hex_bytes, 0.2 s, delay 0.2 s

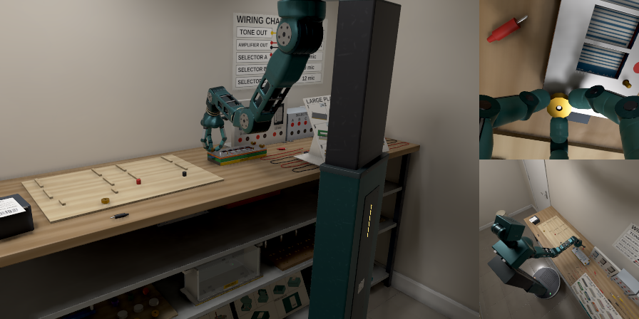R -107 443 1609, 0 100 0, 35 0 -94, 21, tips 0 -19 150, 17 10 150, -16 9 150. Base. Camera 503, 1 29 96, 100 -2 0

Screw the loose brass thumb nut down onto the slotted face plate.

800800800800800800FCD80094473E68E7296DF97072A6DC800800800
